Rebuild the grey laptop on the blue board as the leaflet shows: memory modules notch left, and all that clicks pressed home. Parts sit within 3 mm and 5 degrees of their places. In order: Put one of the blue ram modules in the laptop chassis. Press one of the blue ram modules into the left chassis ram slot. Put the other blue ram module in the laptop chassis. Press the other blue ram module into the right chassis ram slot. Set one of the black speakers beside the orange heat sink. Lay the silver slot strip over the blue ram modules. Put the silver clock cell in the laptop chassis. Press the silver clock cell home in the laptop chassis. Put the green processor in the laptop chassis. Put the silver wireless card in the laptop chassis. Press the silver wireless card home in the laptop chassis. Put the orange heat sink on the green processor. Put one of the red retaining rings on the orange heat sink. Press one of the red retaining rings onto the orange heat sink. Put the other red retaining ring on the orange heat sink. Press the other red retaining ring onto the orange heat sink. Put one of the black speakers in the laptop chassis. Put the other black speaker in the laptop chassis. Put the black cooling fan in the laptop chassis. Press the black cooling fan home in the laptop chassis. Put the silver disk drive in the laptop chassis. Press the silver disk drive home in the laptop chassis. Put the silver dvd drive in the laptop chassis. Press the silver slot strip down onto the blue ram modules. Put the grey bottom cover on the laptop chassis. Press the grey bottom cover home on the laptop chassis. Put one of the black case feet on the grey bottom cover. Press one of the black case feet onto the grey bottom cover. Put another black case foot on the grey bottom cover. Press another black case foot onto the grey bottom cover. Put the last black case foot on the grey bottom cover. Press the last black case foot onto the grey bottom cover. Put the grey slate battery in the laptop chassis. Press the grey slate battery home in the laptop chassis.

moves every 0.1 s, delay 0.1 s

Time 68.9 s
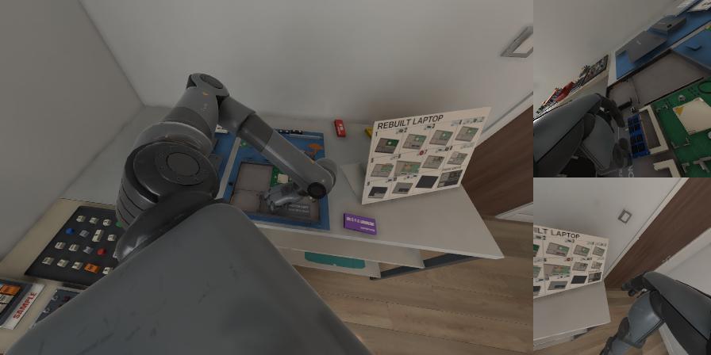C555 R634558276500600500573500568096t517487622i529606623m506607625r482607621e610545177 L505645322496600500599504512008t517471608i525437609m506456575r487460566e459560348 E548555

L499482506500495500500t500505500i500495500
L497483518499485500500t500510500i501491500
L495487529498477499500
L494493534498473499500
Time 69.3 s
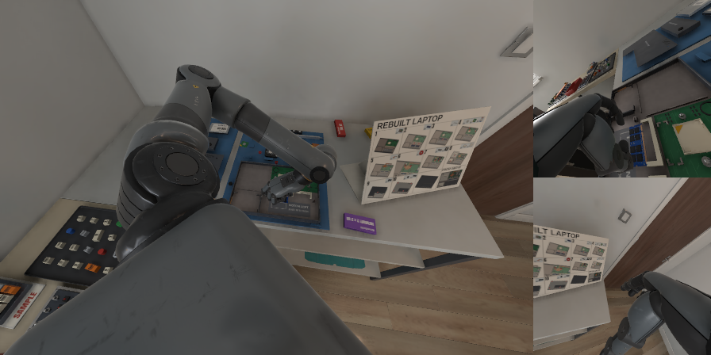C555 R634558276500600500573500568096t517487622i529606623m506607625r482607621e610545178 L504638327496600499596504528017t517477608i526431609m506456575r487460566e455556349 E548555

L494496536499472499500t500502500i500498500e483487497
Re500501501 L494497536499472499500e485488497
L494498535499472499500e488489498
L494498535499472499500
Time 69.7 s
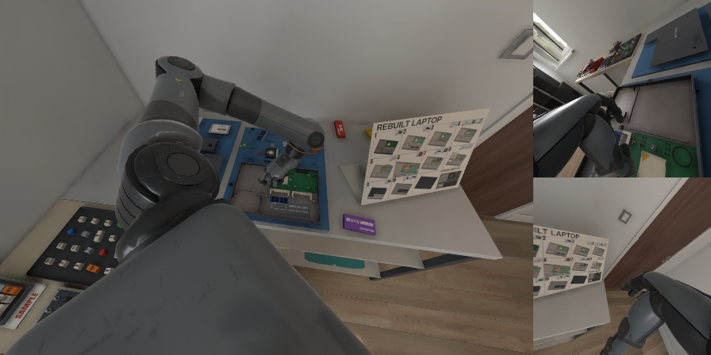C555 R634559276500600500573500568096t517487622i529606623m506607625r482607621e610546177 L502637343499600496576503565022t517480608i526427609m506456575r487460566e447550347 E548555

L495497536499472498500
L494498535499472498500
L493497535499472499500
L494497535499472499500
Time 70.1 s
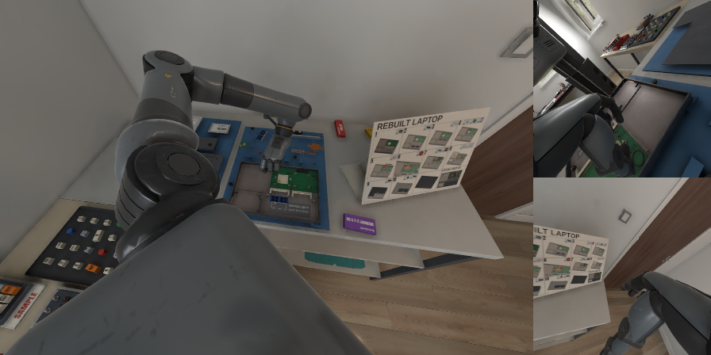C555 R634559276500600500573500568096t517487622i529606623m506607625r482607621e610546177 L499635358504600495541503591022t517480608i526427609m506456575r487460566e443548346 E548555

L495497534499472498500
L494498534499472498500
L494497535500472498500
L494497535501472499500
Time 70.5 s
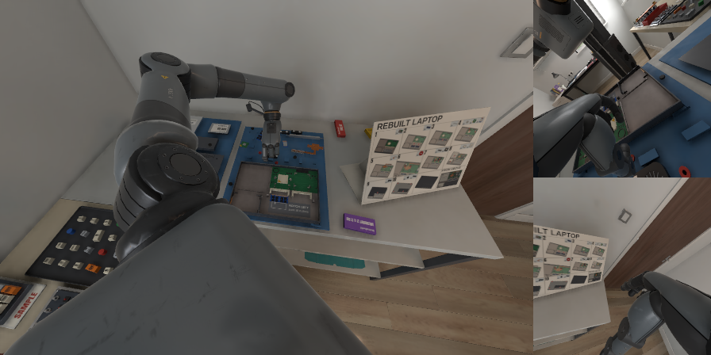C555 R634559276500600500573500568096t517487622i529606623m506607625r482607621e610546178 L497634374508600496499505600022t517480608i526427609m506456575r487460566e442548346 E548555

L494497534501472499500e499498501
L495497534502472498500
L495497535502472498500
L494498534501472498500
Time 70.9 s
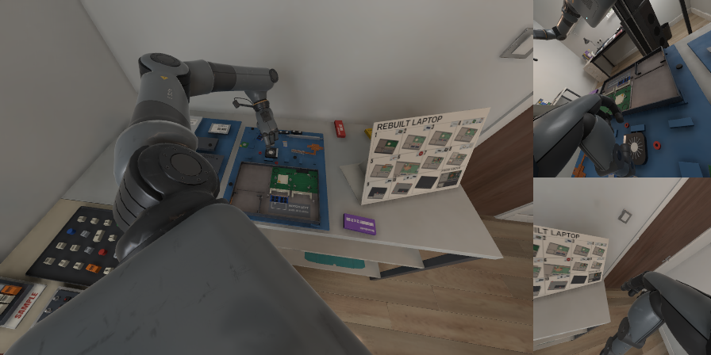C555 R634559276500600500573500568096t517487622i529606623m506607625r482607621e610546177 L495633389510599501456503590022t517480608i526427609m506456575r487460566e441549346 E548555

L494498534501472498500
L494498534501472499500
L495497534502472498500
L495497533502471498500
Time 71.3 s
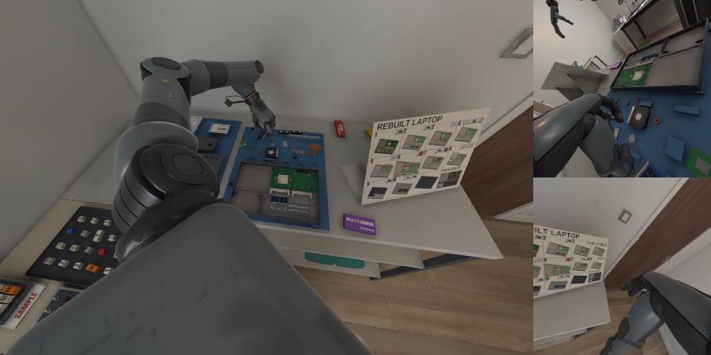C555 R634559276500600500573500568096t517487622i529606623m506607625r482607621e610546177 L492632405511599507423504563022t517480608i526427609m506456575r487460566e441550345 E548555

L495497531501473499500e499497500
L496497526501479499500
L498498519501485499500
L499500509
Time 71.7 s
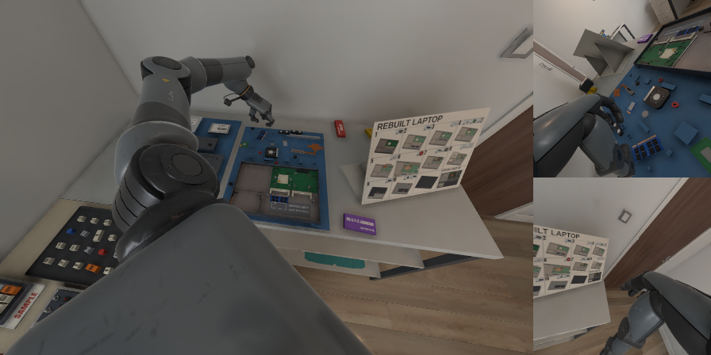C555 R634559276500600500573500568096t517487622i529606623m506607625r482607621e610546178 L490631418509599512405505531022t517480608i526427609m506456575r487460566e441550346 E548555

hold
L500500499501500500500
hold
hold
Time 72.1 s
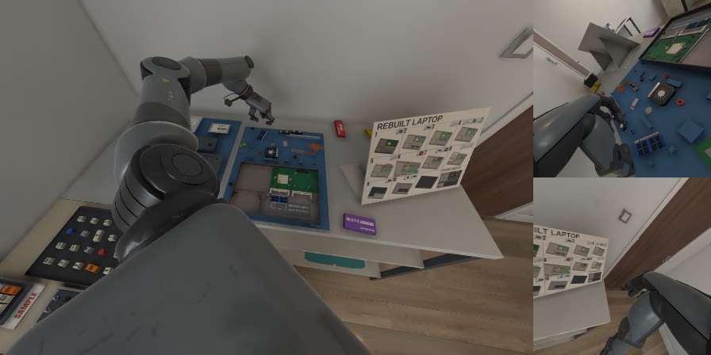C555 R634559276500600500573500568096t517487622i529606623m506607625r482607621e610546178 L490631419509599513404505527022t517480608i526427609m506456575r487460566e441550346 E548555

R500501500 L500501500
R500506500e500505499 L500506500e501506501
R500515500e500514500 L500514500e501515500
R500521500e500520499 L500521500e500520500
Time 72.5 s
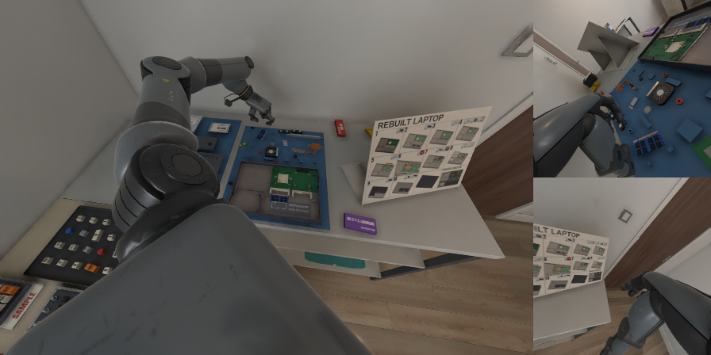C555 R634559276500600500573500568096t517487622i529606623m506607625r482607621e610545177 L490631419509599513404505528022t517480608i526427609m506456575r487460566e441549346 E548555

R500524500e500520498 L500524500e502522501
R500522500e500519499 L500522500e502521501
R500518500e500519500 L500518500e500519500
R500511499e501516502 L500511500e498514500
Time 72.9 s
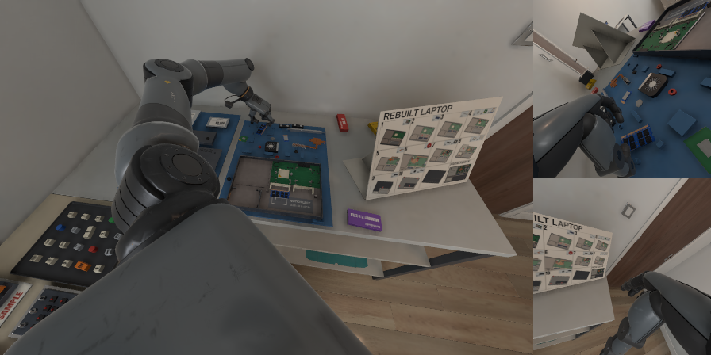C555 R634561276500600500573500568096t517487622i529606623m506607625r482607621e610545177 L490633419509599513404505528022t517480608i526427609m506456575r487460566e442550346 E548555

hold
hold
hold
hold
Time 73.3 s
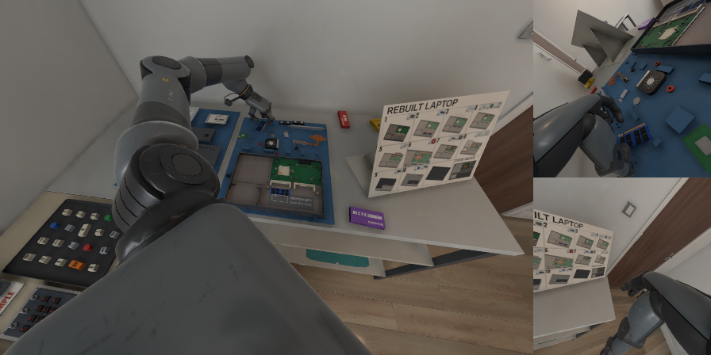C555 R634559276500600500573500568096t517487622i529606623m506607625r482607621e610546177 L490631419509599513404505528022t517480608i526427609m506456575r487460566e441550346 E548555

hold
L500500500
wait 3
Re500500500 Le496508498
Le493512497
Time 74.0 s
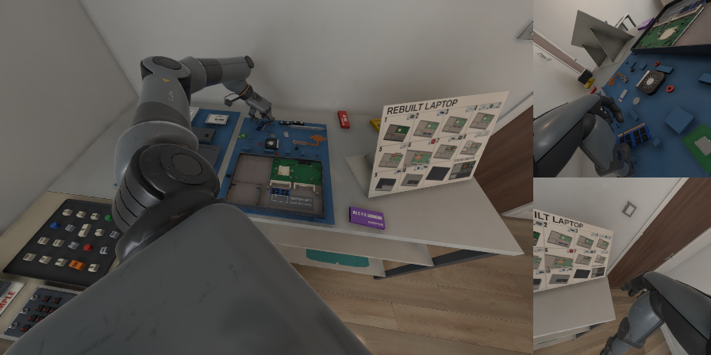C555 R634559276500600500573500568096t517487622i529606623m506607625r482607621e610546177 L490631419509599513404505528022t517480608i526427609m506456575r487460566e441550346 E548555

Le493514497
Le494513497
R500500500 Le494514496
Le495515496
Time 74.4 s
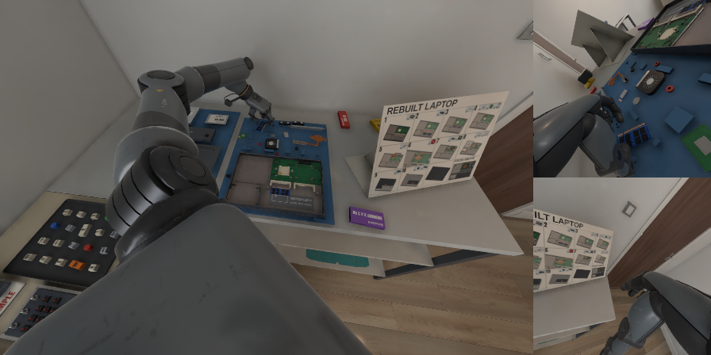C555 R634559276500600500573500568096t517487622i529606623m506607625r482607621e610546177 L490631419509599513404505528022t517480608i526427609m506456575r487460566e438556344 E548555

L500500500e496516496
Le497516496
Le499517497
L501499500e500518496
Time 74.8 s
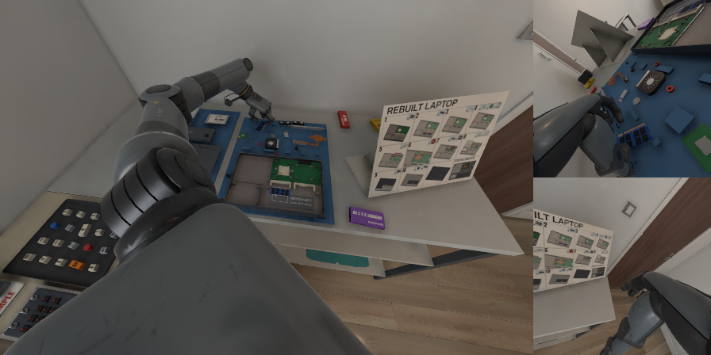C555 R634559276500600500573500568096t517487622i529606623m506607625r482607621e610546177 L490631419509599513404505528022t517480608i526427609m506456575r487460566e436563342 E548555

Le502519496
Le503519496
Le503515497
hold
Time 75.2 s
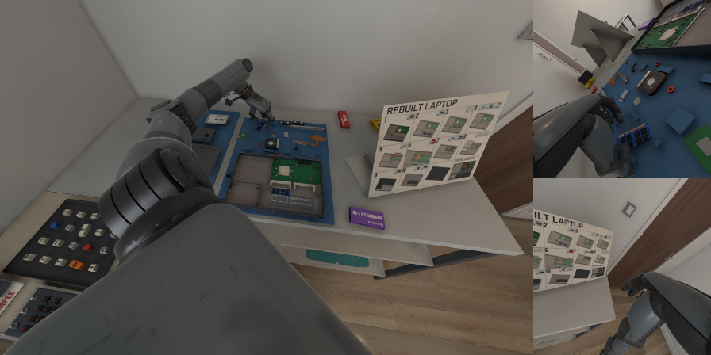C555 R634559276500600500573500568096t517487622i529606623m506607625r482607621e610546177 L490631419509599513404505528022t517480608i526427609m506456575r487460566e437571341 E548555

L500500500
hold
hold
L499504499499500498500
L497509498499499496500
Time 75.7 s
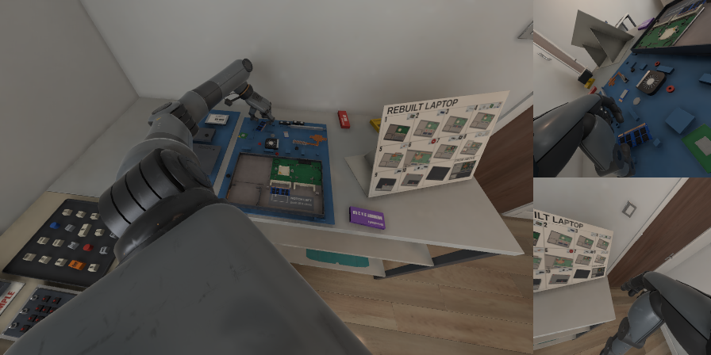C555 R634559276500600500573500568096t517487622i529606623m506607625r482607621e610546177 L490631419509599513404505528022t517480608i526427609m506456575r487460566e437572340 E548555

L497511498499499497500
L499510498
L500509499
L500508500
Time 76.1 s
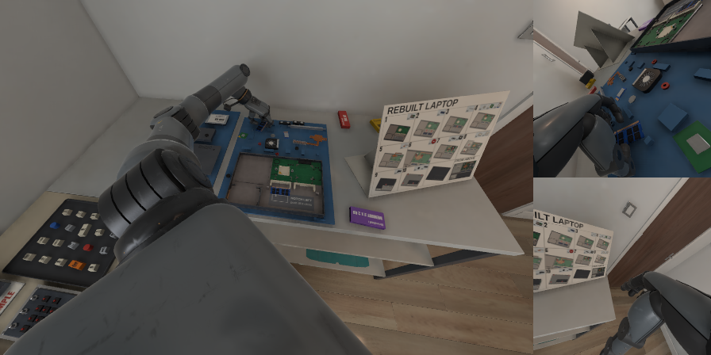C555 R634559276500600500573500568096t517487622i529606623m506607625r482607621e610546177 L489635418512599512404509527022t517480608i526427609m506456575r487460566e438574339 E548555

L500504500
hold
hold
L500502500t500497500i500503500
Lt500495500i499505500
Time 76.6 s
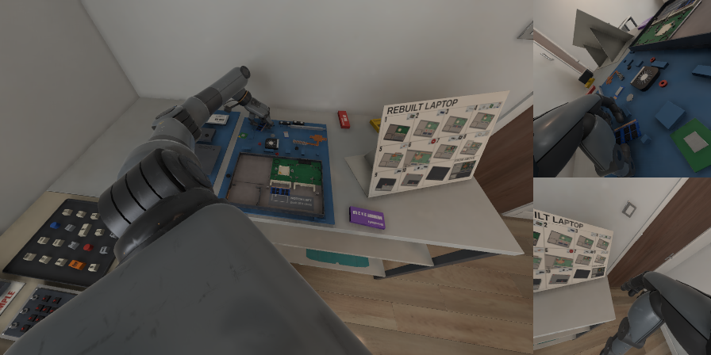C555 R634559276500600500573500568096t517487622i529606623m506607625r482607621e610546178 L489637418512599512404509527022t517480607i526427609m506456575r487460566e438575340 E548555

hold
Li499505500
Li500505500
Li500505500
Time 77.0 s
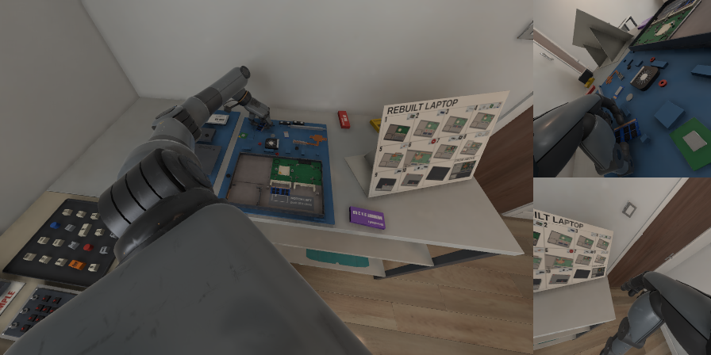C555 R634559276500600500573500568096t517487622i529606623m506607625r482607621e610546178 L489637418512599512404508527017t517477607i526432609m506456575r487460566e438575340 E548555

Lt500497500i500501500
Lt501499500i500501499m500500499
Lt501497499i500503498m500500497r500500498
Lt501498499r500500497
Lt501497499i500505499m500500497
